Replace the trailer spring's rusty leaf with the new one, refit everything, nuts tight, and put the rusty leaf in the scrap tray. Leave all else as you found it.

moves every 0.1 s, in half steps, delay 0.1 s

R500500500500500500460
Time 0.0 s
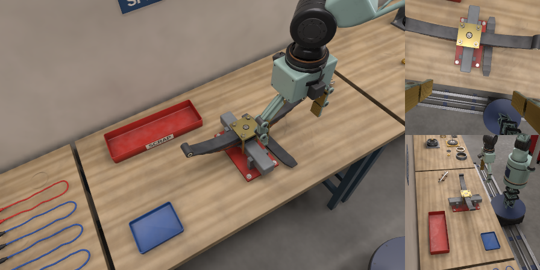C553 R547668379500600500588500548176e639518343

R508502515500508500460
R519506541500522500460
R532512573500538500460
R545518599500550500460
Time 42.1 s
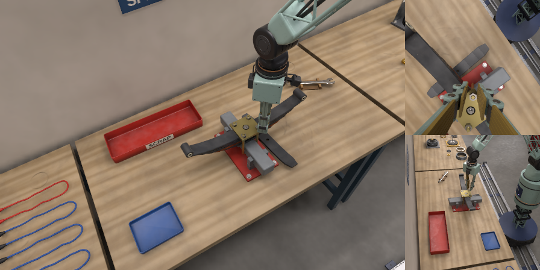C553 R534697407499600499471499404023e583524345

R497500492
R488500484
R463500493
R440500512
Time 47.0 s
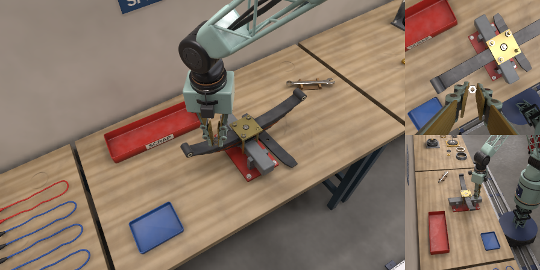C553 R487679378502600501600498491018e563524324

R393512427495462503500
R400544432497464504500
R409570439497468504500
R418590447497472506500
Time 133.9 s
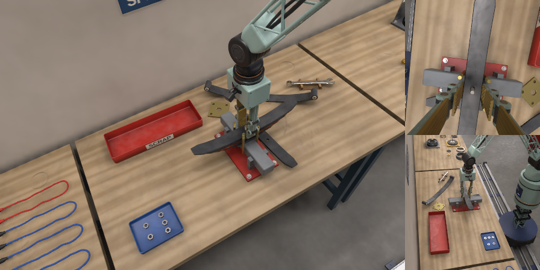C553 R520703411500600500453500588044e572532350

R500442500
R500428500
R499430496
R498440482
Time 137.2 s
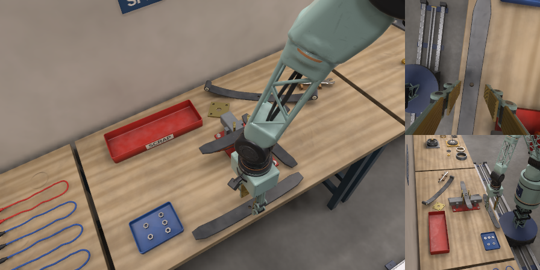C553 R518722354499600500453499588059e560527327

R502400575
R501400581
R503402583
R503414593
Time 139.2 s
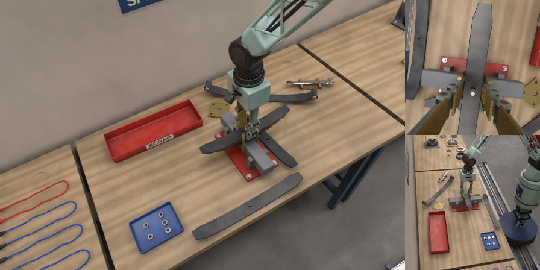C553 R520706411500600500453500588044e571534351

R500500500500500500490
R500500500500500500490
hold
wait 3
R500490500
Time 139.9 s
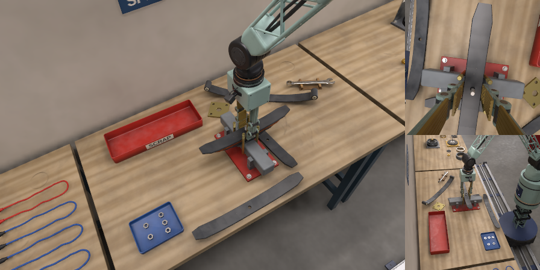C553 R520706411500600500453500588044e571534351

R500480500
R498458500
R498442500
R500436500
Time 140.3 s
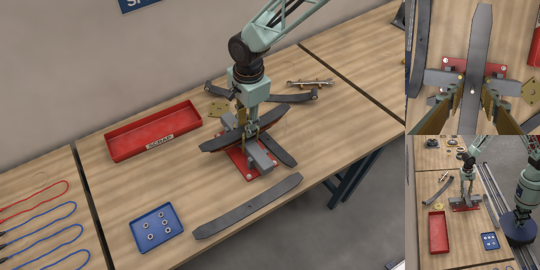C553 R520700411500600500453500588044e573530348

R502438502
R505434509
R509438521
R522464549500502500500
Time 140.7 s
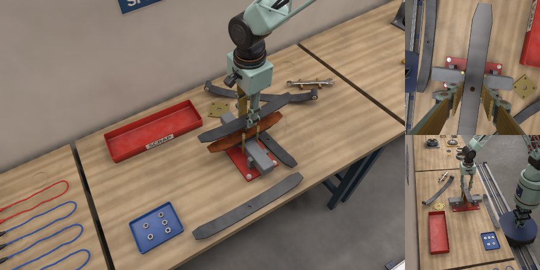C553 R521687413500600500453500588044e578526344

R536490580500504500500
R545504599500506502500
R550508608502506502500
R552514610504506501500
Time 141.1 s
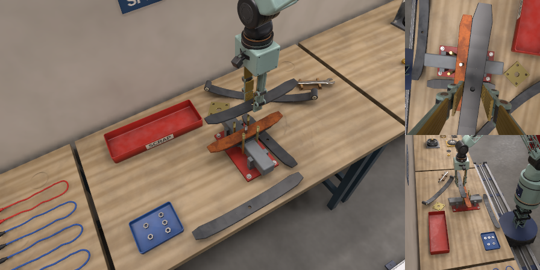C553 R530687432499600498456501590044e583531356

R550522608504506499500
R548532605504506499500
R546540603
R547542601504504499500
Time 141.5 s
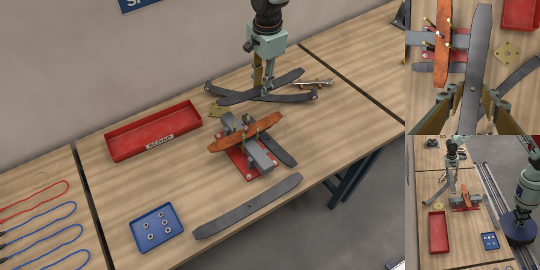C553 R540695455500600498459502591044e586542372

R547542599504506499500
R547542601506506501500
R547544601506504501500
R547544601506504501500
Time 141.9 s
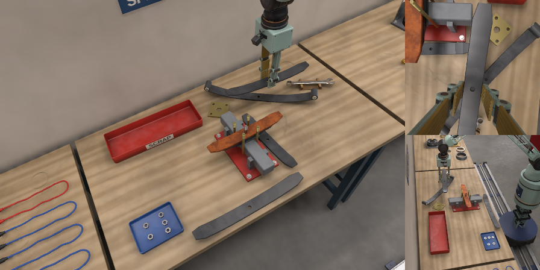C553 R551705476500600498462502593044e590556388

R547544601506506499500
R547542601504506499500
R545542603504506501500
R545546603
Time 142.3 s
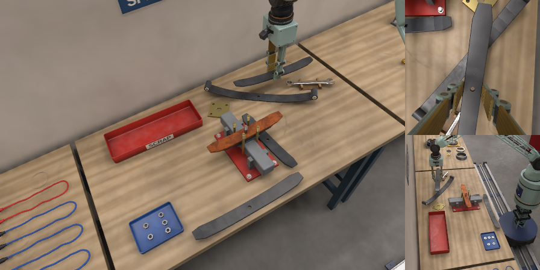C553 R561715498500600497466503594044e594574403

R543546599506504501500
R540548588
R533548571506504499500
R518542545
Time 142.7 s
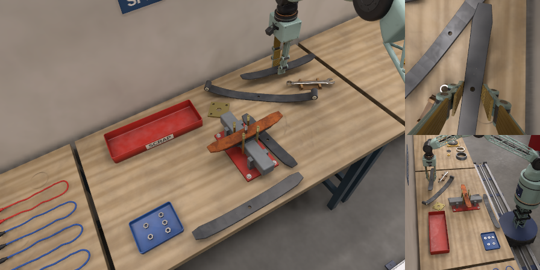C553 R570727517500600497469503595044e599594415

R505534521506502501500
R499524504
R498520500
R496510497
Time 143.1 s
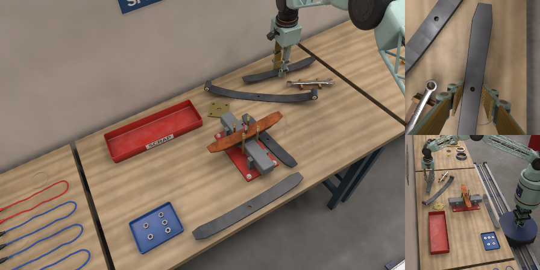C553 R571734520500600500469500595044e599599417

R498508498500500500515
R498504498
hold
hold
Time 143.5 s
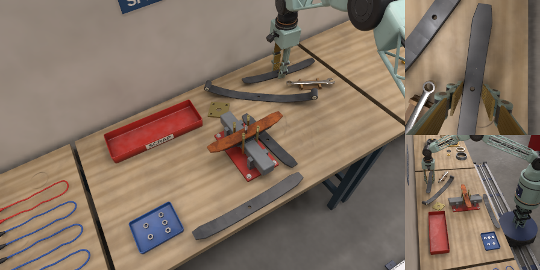C553 R570735520500600500469500595059e599599417

hold
hold
R500478498
R499452494
R489434476500498500500
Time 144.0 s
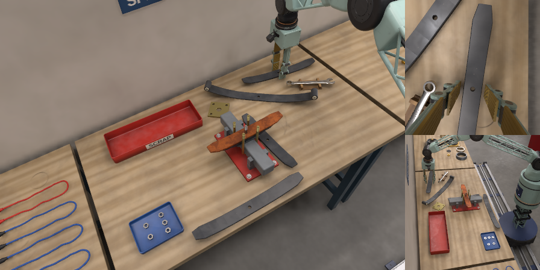C553 R570732519500600500469500595059e599596416

R476438452
R464446424498496498500
R457448403498496498500
R450450392498496500500
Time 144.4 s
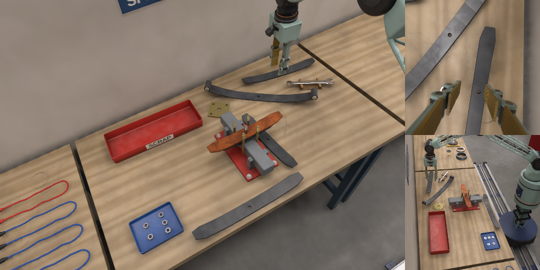C553 R565720507500600501467499594059e596577405

R448450390496494499500
R450452390496494499500
R450454390494494499500
R451452388494496499500
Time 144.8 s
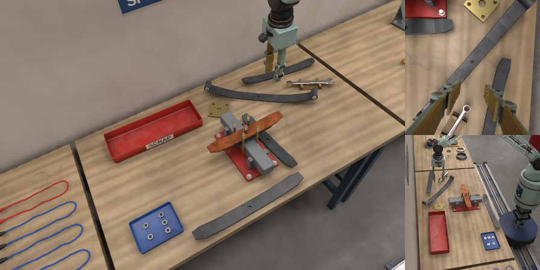C553 R554710484500600502464498593059e590557389

R448454392494496499500
R450454390494494499500
R450454392494494499500
R450452390494494499500
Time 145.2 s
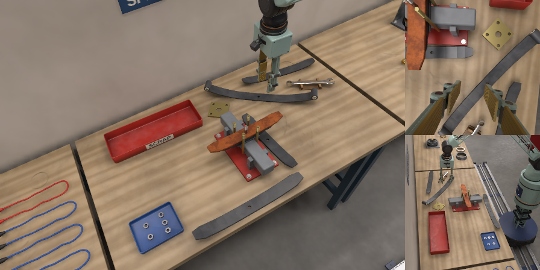C553 R543699460500600502460498592059e586542372

R448454392494494499500
R448458390
R448466390494496499500
R447478386494494499500
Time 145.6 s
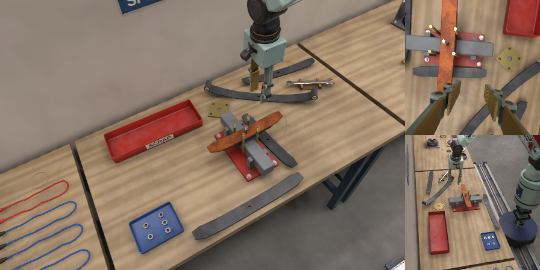C553 R532690436500600502457498590059e582531355

R447488388494494499500
R455500403494494501500
R464514426
R479538459
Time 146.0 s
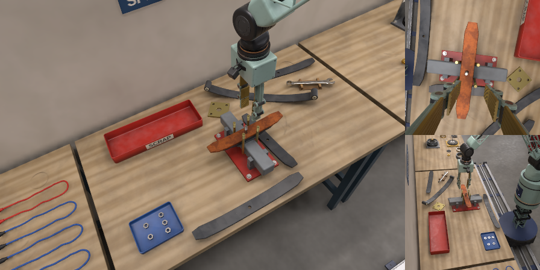C553 R523688416500600502454498589059e579526345

R492558485
R498572500
R500572502
R500558500
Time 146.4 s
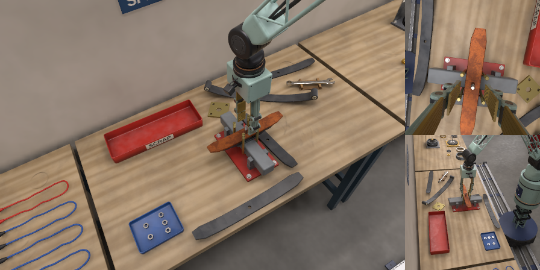C553 R520701411500600500453500588059e572532350

R500540500502500500460
R500518498502500500460
R500506500500500500460
hold
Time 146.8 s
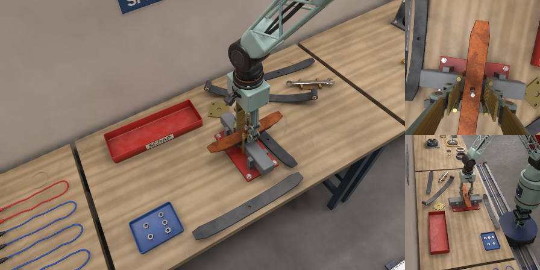C553 R520708411501600500453500588059e570535352

hold
hold
R500500500502500500460
R498500500502500500460
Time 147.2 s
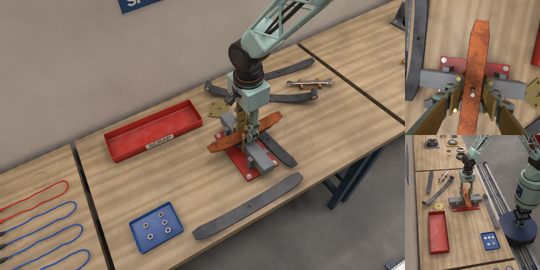C553 R520708411500600500453501588044e570535352

R500500500500500500490
R500500500500500500490
R500500500500500500490
hold
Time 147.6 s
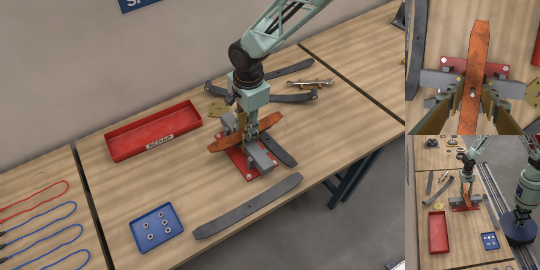C553 R520708411500600500453500588044e570535352

hold
hold
hold
R500490500
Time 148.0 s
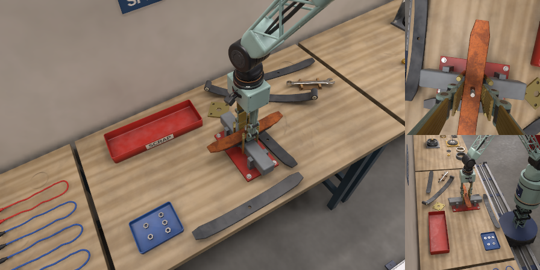C553 R520708411500600500453500588044e570535352

R500478500
R500456500
R498440500
R500430500
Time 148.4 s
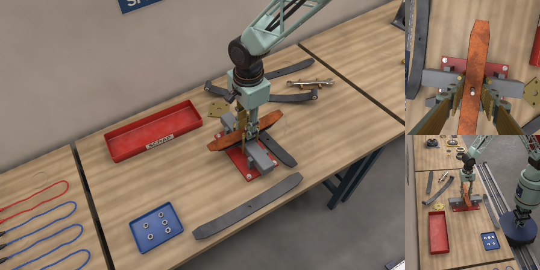C553 R520703411501600500453501588044e573531349

R500430500
R506436501
R518442504
R548462515
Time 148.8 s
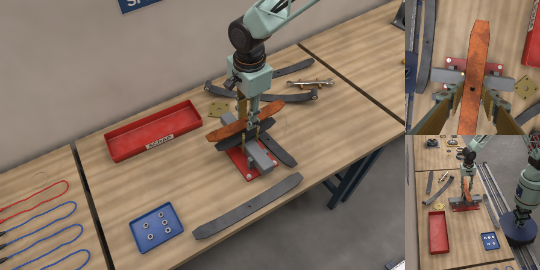C553 R521689411501600500453500588044e578525343

R582484521
R605502528500500502500
R619506530
R623506533
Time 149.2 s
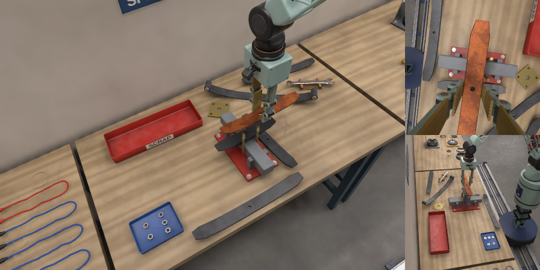C553 R539687416498600500453499588044e591521346

R621510533
R619512530
R619518530
R615532532
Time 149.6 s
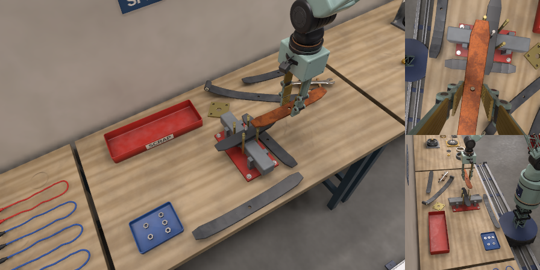C553 R562690422498600499453500588044e600520349

R611548529
R603560528
R601564526
R599566526
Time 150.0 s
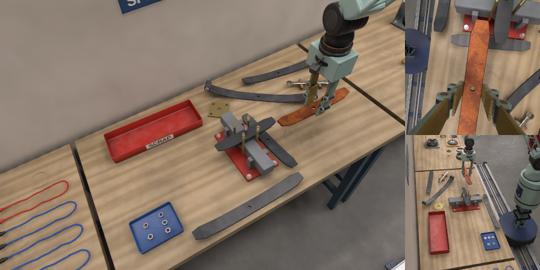C553 R589702429498600499453500588044e613525362

R599566526501502496500
R599568526
R597568525
R592562523
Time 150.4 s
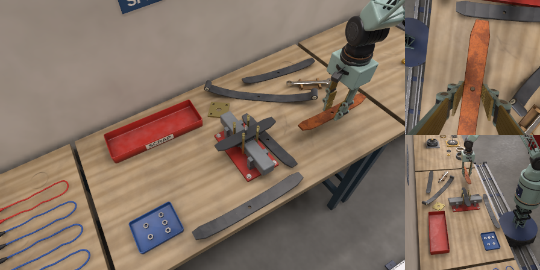C553 R610718434499600499453500588044e623534376

R580556521
R553544513
R524534505
R506526501
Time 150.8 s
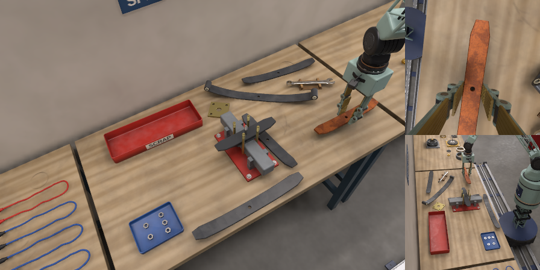C553 R625730438499600499454500589044e630541384

R498524500
R498518500
R498512500500500500516
hold
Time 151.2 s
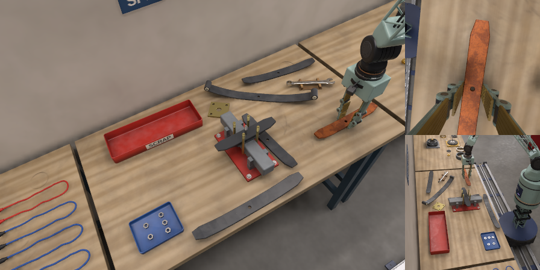C553 R625735438500600500453500589044e629544387

hold
hold
hold
hold
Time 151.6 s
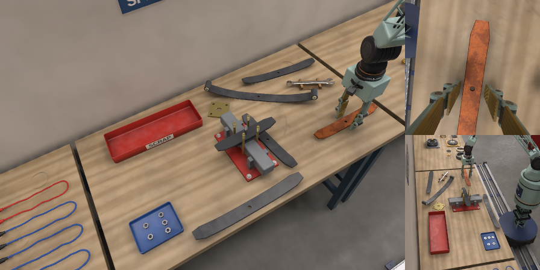C553 R625735438500600500454500589060e629544387

R498478500
R493454495500504500493
R471444478500520500500
R447456460500536500500
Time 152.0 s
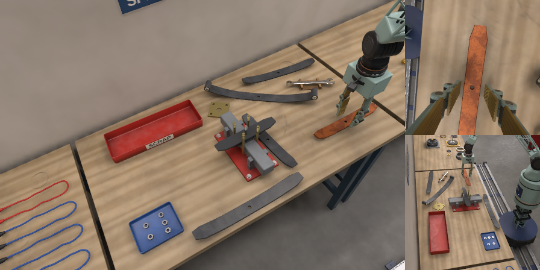C553 R622727436500600500459500591053e628538381

R424468447498550500500
R414474436498558500500
R408476435498562500500
R408476433498562502500
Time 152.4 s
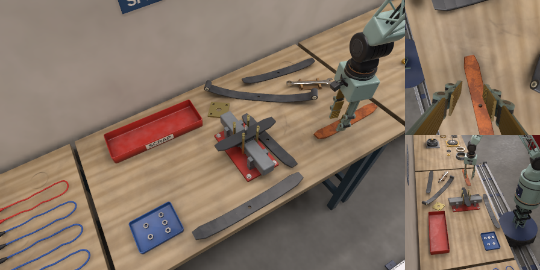C553 R605721424501600501499499600053e616531371

R408478433497560504500
R408480433497560504500
R408478435497562504500
R408476433495562503500
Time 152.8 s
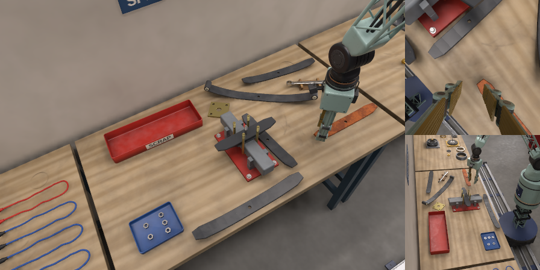C553 R585716410501600502544498590053e604526360

R408476435495560503500
R410480435495560503500
R416486438497558504500
R436512453497542504500
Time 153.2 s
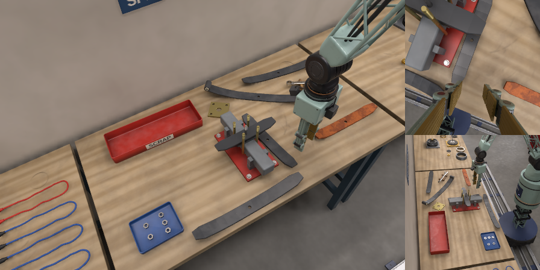C553 R566712396502600502579498561053e593522348

R462544471495524503500
R483562490495512503500
R497558495
R500536498
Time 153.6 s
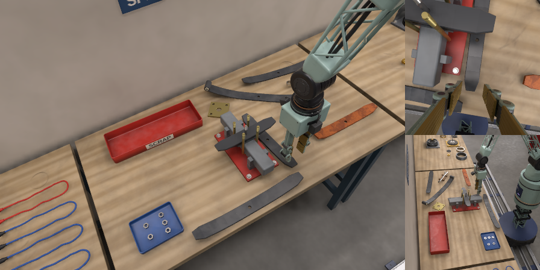C553 R561722392501600500586499551053e585529354

R500516500
hold
hold
R498518502
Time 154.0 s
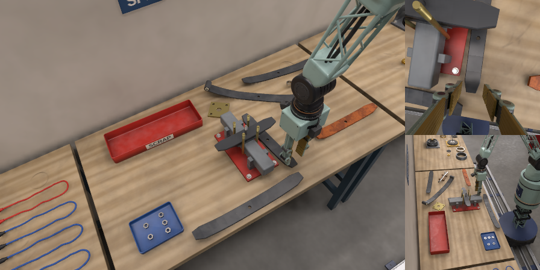C553 R561724392500600500586500551053e585530355

R498534500
R498540502
R498530500
R500524500
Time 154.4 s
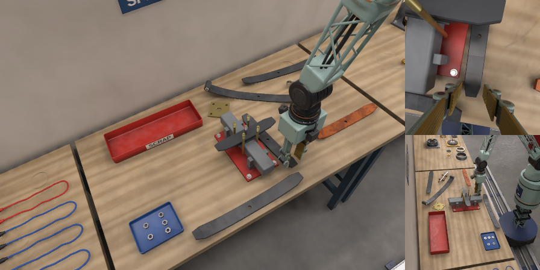C553 R561731393500600500586500552053e581535360

R500522500500500500460
R500512500500500500460
R500504500500500502460
hold
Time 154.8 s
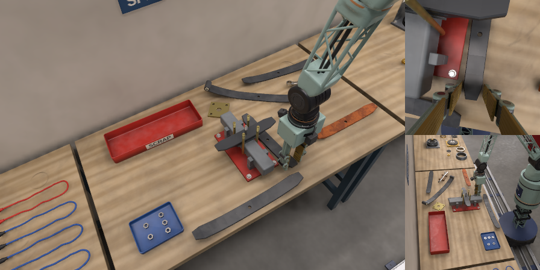C553 R560734393500600500586500552044e580537363

R500500500500500500460
R500500500500500500490
R500500500500500500490
R500500500500500500490
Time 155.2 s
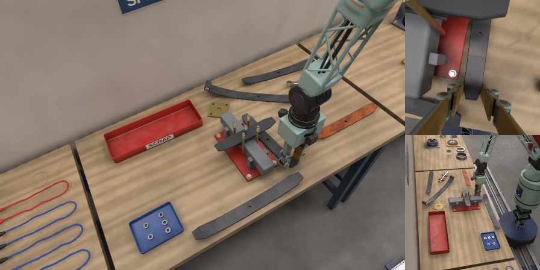C553 R561734393500600500586500552044e580537363

hold
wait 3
R522500503
R544500506
R560500506
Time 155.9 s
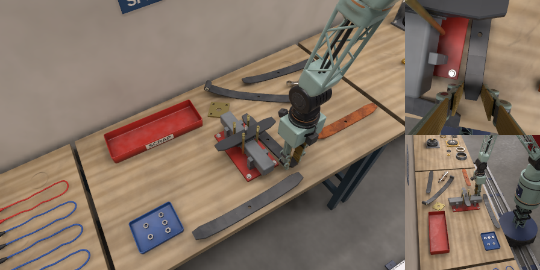C553 R563734393500600500585500553044e583536364

R562500506
R562500506
R562500506
R556500506
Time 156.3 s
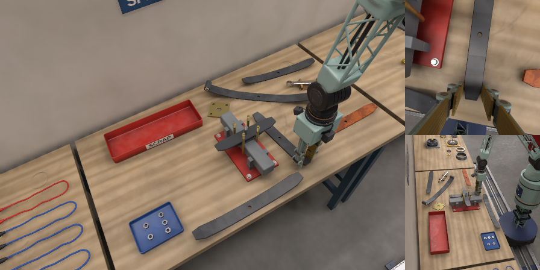C553 R576734394499600500585501552044e592535367

R546500506500502498517
R528500502
hold
hold
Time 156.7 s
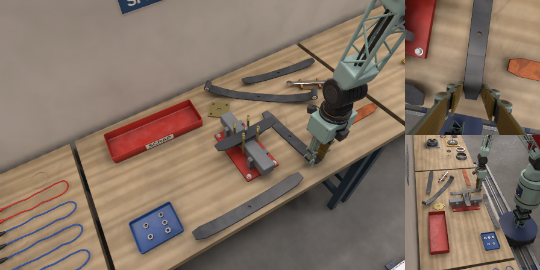C553 R584734395499600500585501552060e596535369

hold
hold
R487488518
R474476541498498500500
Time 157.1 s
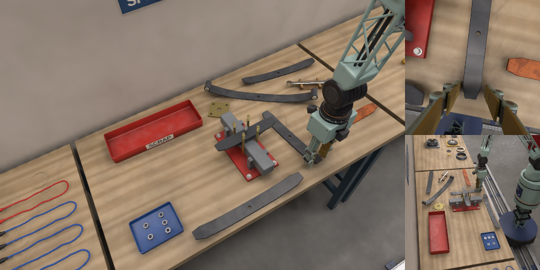C553 R584734395500600500586500552061e596534368

R459470563498496500500
R449470578500496500500
R442476583
R444484583
